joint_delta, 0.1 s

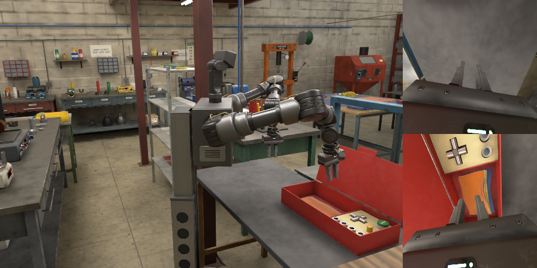R joints 112 19 -118 96 -60 10 51, 582 -143 226, 16 8 -98, -88 -44 -18, 24. L joints 113 31 -115 144 -68 2 -59, 356 217 205, 1 0 -100, -98 -21 -1, 24. Torso joints 795. Base. Camera 148 -1516 773, -11 96 -25, 99 10 -3

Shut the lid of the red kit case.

R504501501501498504500500 L506500503502500507502500 T525 B500500500
